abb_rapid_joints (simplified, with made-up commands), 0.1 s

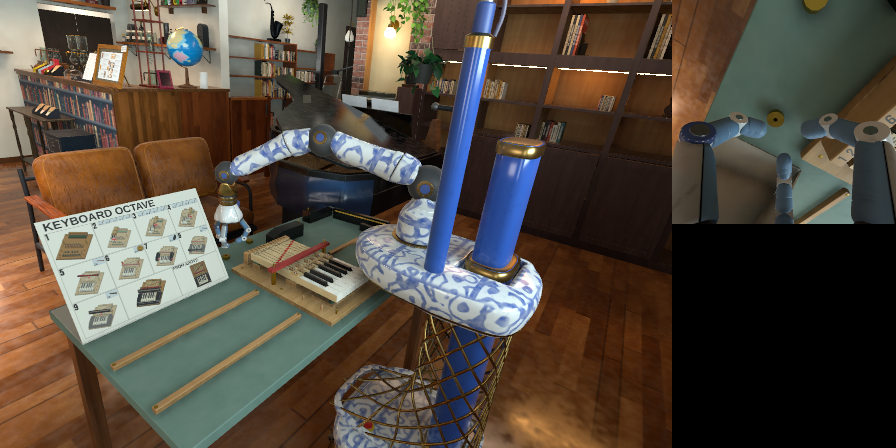R joints -18 70 22 53 -24 61 -147, 613 284 60, 0 0 -100, -100 -8 0, 41, tips 0 -29 133, 24 14 132, -24 14 132. Torso joints 574. Base. Camera -363 1015 650, 54 -75 -38, -79 -61 8
MoveAbsJ [-17.7,69.6,22.1,53.2,-24.1,61.0,-146.9], v10, fine, tool0;
g_MoveTo 41.2;
Set_thumb [0.0,-29.2,132.9];
Set_index [24.4,14.2,132.2];
Set_middle [-24.5,14.3,132.1];
Set_torso [573.9];
Set_base [0.0,0.0,0.0];

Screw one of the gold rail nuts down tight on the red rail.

MoveAbsJ [-17.9,73.9,23.0,49.2,-25.6,60.3,-153.1], v200, fine, tool0;
g_MoveTo 41.5;
Set_thumb [0.0,-29.6,132.7];
Set_index [24.7,14.3,132.3];
Set_middle [-24.7,14.4,132.2];
Set_base [0.0,-0.1,0.0];
